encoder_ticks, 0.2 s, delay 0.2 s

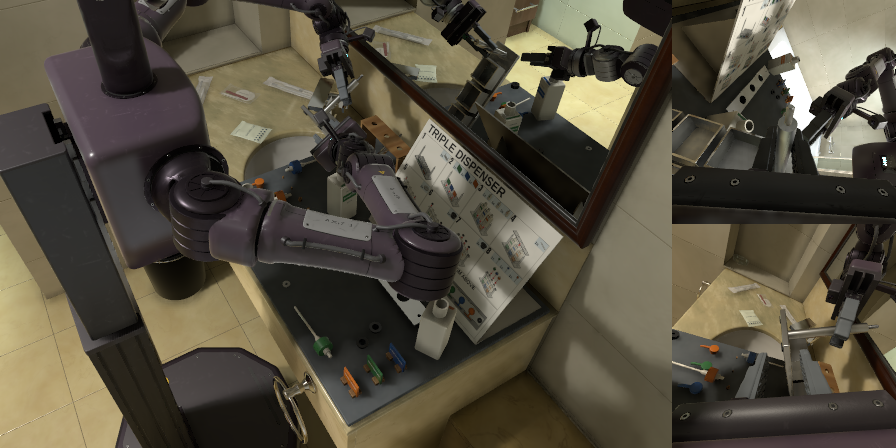R joints 83 43 -106 116 -6 0 -139, 452 103 285, 20 91 -37, 85 2 52, 36. L joints 100 45 -117 69 -49 76 -86, 542 170 305, -29 -85 -43, -49 -26 83, 16. Torso joints 788. Base. Camera -50 -778 1080, 35 58 -73, 86 -51 1
2993,2535,846,3368,1984,2046,470,36,3188,2560,718,2838,1490,2915,1072,16,788,0,0,2048

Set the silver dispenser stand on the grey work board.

2969,2468,849,3304,1995,2057,459,33,3191,2560,716,2837,1487,2922,1074,0,789,0,0,2048
